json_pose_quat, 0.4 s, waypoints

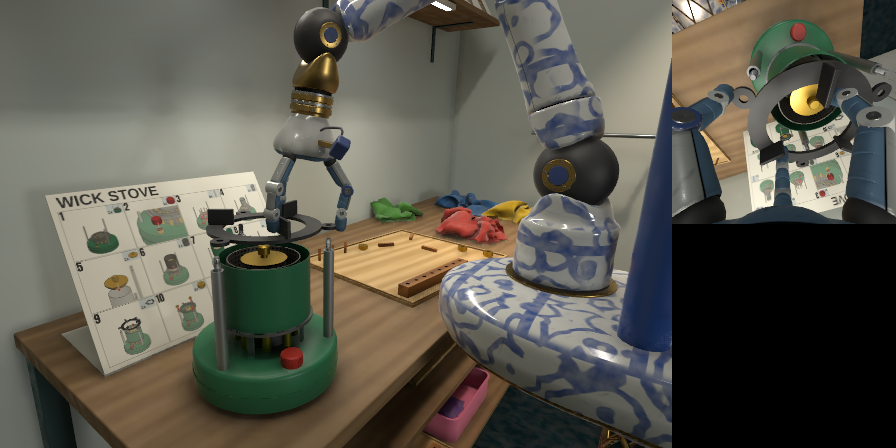R 374 283 247, 10 11 -99, 74 66 15, 104, tips 0 -68 146, 51 27 147, -49 25 147. Base. Camera -51 717 394, 60 -76 -25, -78 -63 1
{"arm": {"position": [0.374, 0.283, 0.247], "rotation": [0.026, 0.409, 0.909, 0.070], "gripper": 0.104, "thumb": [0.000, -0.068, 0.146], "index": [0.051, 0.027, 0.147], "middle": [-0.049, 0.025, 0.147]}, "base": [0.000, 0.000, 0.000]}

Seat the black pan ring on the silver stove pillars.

{"arm": {"position": [0.368, 0.290, 0.247], "rotation": [0.027, 0.409, 0.909, 0.073], "gripper": 0.089, "thumb": [0.000, -0.044, 0.147], "index": [0.038, 0.011, 0.145], "middle": [-0.040, 0.012, 0.146]}}
